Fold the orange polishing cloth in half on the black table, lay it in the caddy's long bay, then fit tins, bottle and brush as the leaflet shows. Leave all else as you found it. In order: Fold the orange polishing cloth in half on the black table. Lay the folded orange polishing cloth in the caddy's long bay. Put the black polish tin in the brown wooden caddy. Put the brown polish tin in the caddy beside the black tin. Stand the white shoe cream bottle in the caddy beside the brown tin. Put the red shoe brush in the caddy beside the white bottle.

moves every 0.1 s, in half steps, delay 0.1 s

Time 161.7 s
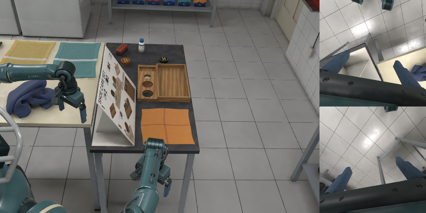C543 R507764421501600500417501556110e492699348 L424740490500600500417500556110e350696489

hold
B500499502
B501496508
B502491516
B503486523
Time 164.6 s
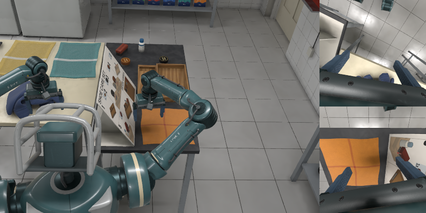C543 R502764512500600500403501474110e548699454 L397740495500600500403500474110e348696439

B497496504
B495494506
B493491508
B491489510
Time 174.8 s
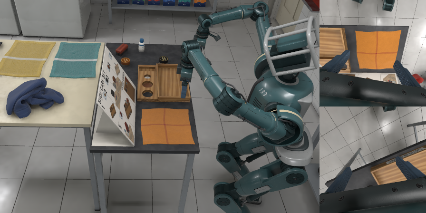C543 R572764640500600501481501402110e644699655 L541740537500600500481500402110e571696469

B500492500
B500496500
B501498500
B504497503
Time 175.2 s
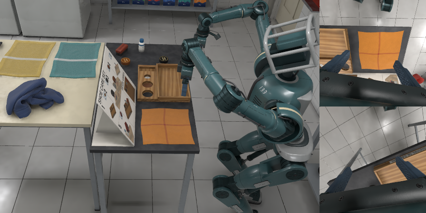C543 R572764642500600501482501402110e645699658 L542740540500600500481500402110e572696472

B510491508
B518484513
B526477518
B532473523
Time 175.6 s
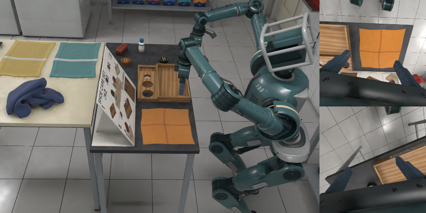C543 R563763647500600501485501401110e635699665 L536740543500600500485500401110e568696476

B536470527
B538468528
B538467528
B537468527
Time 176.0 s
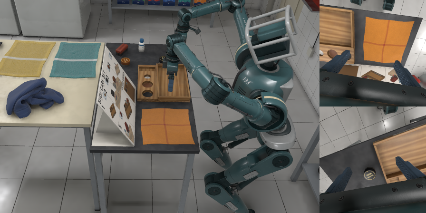C543 R540764655500600501493501400110e611699678 L522740549500600500493500400110e560696485

B534470526
B530475522
B524480518
B516486512
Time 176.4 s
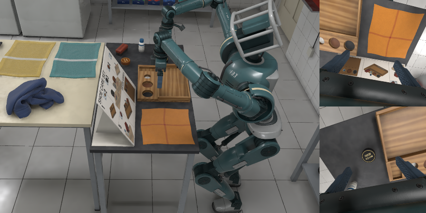C543 R521764660500600500500500400110e590699688 L511740553500600500500500400110e553696492

B508493506
hold
hold
hold
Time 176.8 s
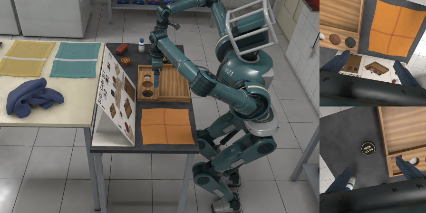C543 R519763660500600501501501400110e587699690 L509740554500600500501500400110e551696493

hold
hold
hold
R507496496500494500497 L505508488500490500496
R516494491500488500491 L507518475500478500490
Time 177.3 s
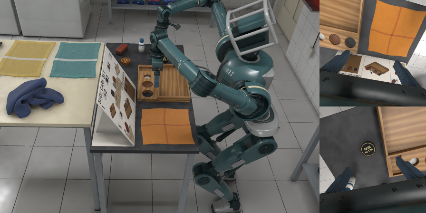C543 R519763660500600501503501400107e587699690 L509741553500600500504500400106e552696492

R525490486500484500500 L509526462500468500500
R529488485500480500494 L510528460500464500494
R534488484500478500500 L512530460500464500500
R535488482500478500494 L512530460500464500495
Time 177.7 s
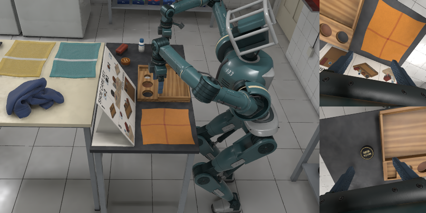C543 R525761657499600500517501401095e591700692 L512747545500600500528500404094e554698484

R534486481500478500500 L511530458500464500500
R534486481500478497494 L511530458500464500494e522502465
R532486482500478497500 L511528458500464500500
R534486484500476500494 L511528458500464500494
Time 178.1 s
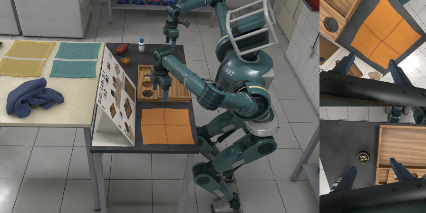C543 R532758653500600501533501405083e595700693 L514753536500600500553500415083e559699476

R534488481500476500500 L511530458500464500500
R534488481500478500494 L514530458500464500494
R532486482500478500500 L512530460500464500500
R534486484499478498494 L511530458500464500495
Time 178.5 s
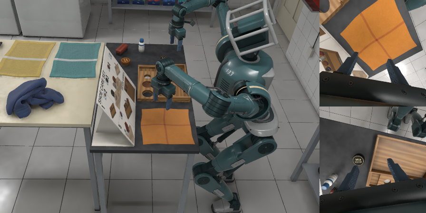C543 R539755649499600501549501413071e599702695 L517760527500600501574500433071e563702468

R534486481499478498500 L511528458500464500500e523506472
R534488481500476500494 L511530458499464498494
R534486484500476500500 L511530458499464498500
R534488484502478499494 L511530458500464500494
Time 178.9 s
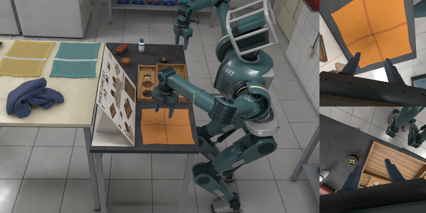C543 R547752645499600500563501422059e601703696 L519766518501600500589500455060e568704462

R534486481502478499500 L513528457498464501500
R534486481499478498494 L513528457498464501494
R532488482499478498500 L512530460500464500500
R531488484500478500497 L511530461500464500496e520534469
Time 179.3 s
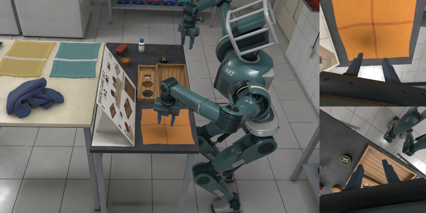C543 R554749641500600500575501434047e603703696 L522772509500600500598500481048e573708455

R525490486500482500500 L509528462500468500500
R519492488500488500500 L508522466500474500500
R510496494499494498500 L505512482500484500500
hold
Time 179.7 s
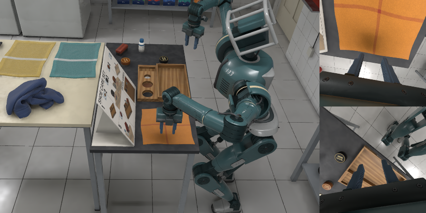C543 R558748639499600500581501441044e605702696 L524777502500600500600500500044e577713450

hold
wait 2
R498500501
R498500504497502500500
R495500507494504502500
